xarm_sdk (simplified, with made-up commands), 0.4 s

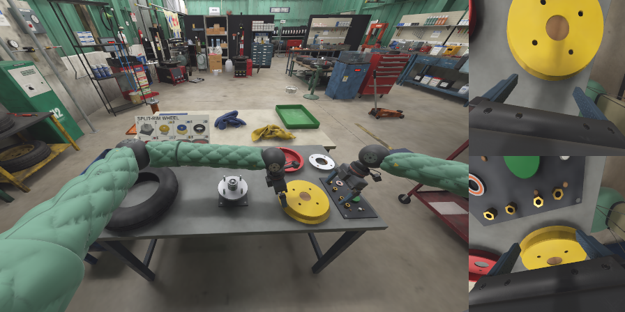R 568 -477 863, 0 31 -95, -100 1 0, 110. L 568 -232 862, -1 -30 -95, -100 0 0, 110. Base. Camera 146 -10 1427, 77 -3 -63, -5 -100 0
right.set_servo_cartesian([567.8, -477.3, 862.6, 180.0, 18.0, -90.5])
right.set_gripper_position(850)
left.set_servo_cartesian([568.2, -231.6, 861.9, 179.7, -17.7, -90.1])
left.set_gripper_position(850)
base.move(0.0, 0.0, 0.0)

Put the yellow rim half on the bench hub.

right.set_servo_cartesian([567.6, -471.4, 817.8, 180.0, 18.0, -90.5])
left.set_servo_cartesian([569.9, -233.3, 818.5, 179.8, -17.8, -90.1])
base.move(0.0, 0.1, 0.0)
